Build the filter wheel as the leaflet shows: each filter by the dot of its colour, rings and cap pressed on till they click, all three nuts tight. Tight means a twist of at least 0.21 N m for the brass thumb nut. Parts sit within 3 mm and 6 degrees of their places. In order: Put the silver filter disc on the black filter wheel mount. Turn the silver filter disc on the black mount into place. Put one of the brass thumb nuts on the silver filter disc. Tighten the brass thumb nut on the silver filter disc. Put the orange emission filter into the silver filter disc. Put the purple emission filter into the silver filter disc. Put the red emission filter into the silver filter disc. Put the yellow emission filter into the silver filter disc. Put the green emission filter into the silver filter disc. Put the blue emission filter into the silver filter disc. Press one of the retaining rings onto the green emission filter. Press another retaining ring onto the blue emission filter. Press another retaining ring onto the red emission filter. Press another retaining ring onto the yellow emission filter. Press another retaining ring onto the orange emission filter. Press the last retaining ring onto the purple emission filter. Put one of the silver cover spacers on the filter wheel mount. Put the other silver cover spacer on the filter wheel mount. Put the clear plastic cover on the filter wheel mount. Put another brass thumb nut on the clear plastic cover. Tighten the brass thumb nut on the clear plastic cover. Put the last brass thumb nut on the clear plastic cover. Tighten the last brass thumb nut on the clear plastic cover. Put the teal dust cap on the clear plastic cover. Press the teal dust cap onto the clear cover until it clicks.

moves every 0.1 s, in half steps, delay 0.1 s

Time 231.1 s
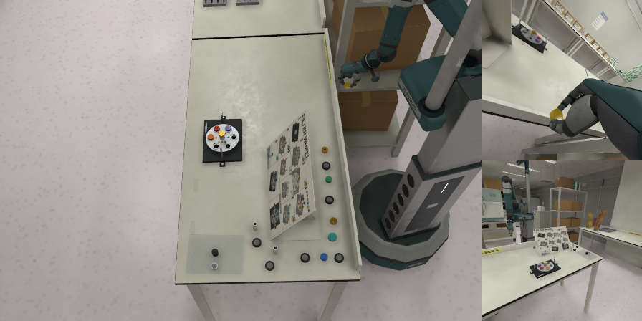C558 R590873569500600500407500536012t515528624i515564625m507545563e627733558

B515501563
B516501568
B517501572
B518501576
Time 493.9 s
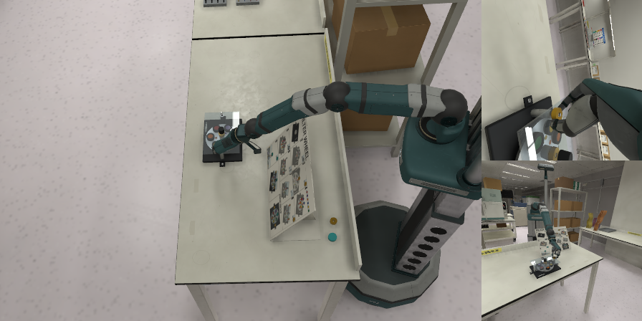C558 R458895508479587545409499459010t514530624i515565625m507544571e563793489

R497496504473528492500m500500497
R498498501473530492500
R498498501474530494500m500500497
R499498503477530495500
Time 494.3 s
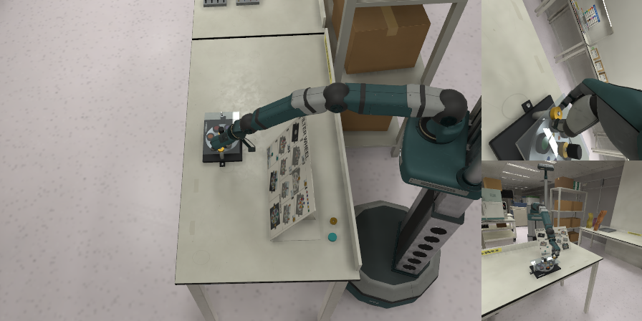C558 R458895508492595530402498478008t511531623i516563625m507544567e563797490

R499498503477528495500t510532486m500500497
R501498502486518496500
R502498499
Rt513532486m500501498
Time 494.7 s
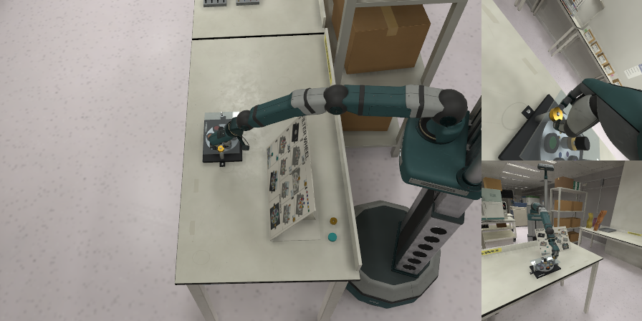C558 R458895508499599517400499496007t509531623i517562624m507544564e563800491

hold
R504498498497502499500
R502498499490514499500
R503498501482524501500t514532486i504471486
R503498501478530501500
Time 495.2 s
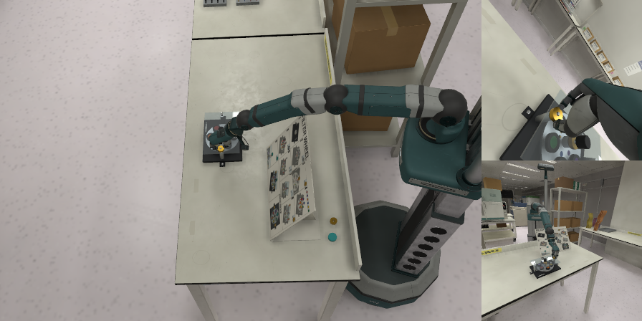C558 R458895509499599514400499500007t509531623i517562624m507545562e563800491

R503498501480528502500t516532486i504471486
R502498499487518500500
hold
hold
